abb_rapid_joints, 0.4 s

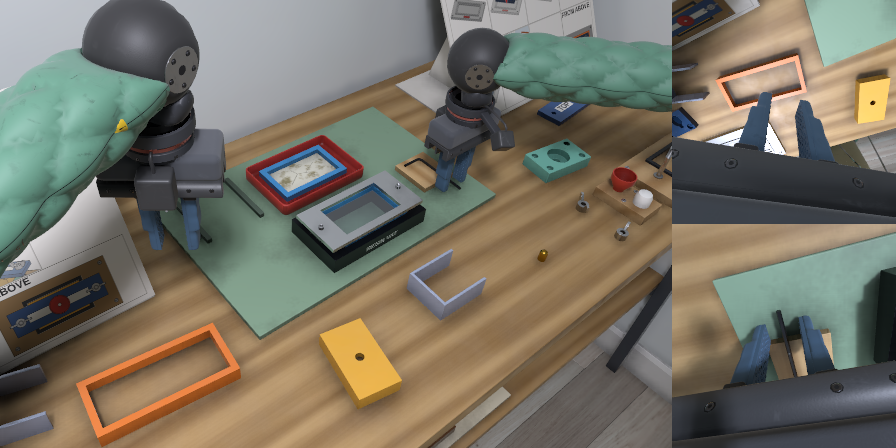R joints 105 62 -104 104 96 -87 41, 756 -404 29, 0 0 -100, -1 100 0, 30. L joints 100 35 -79 103 -79 103 -145, 737 73 198, 0 0 -100, -58 -81 0, 26. Torso joints 452. Base. Camera 302 246 667, 53 -48 -70, -63 -78 6
T_ROB_R: MoveAbsJ [104.9,62.1,-104.4,104.5,96.0,-86.9,41.0], vmax, fine, tool0;
T_ROB_R: g_MoveTo 30.4;
T_ROB_L: MoveAbsJ [99.8,34.6,-79.4,102.8,-78.8,103.1,-145.2], vmax, fine, tool0;
T_ROB_L: g_MoveTo 25.6;
Set_torso [451.9];
Set_base [0.0,0.0,0.0];

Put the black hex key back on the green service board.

T_ROB_R: MoveAbsJ [105.7,62.2,-103.4,104.3,96.8,-88.5,40.8], vmax, fine, tool0;
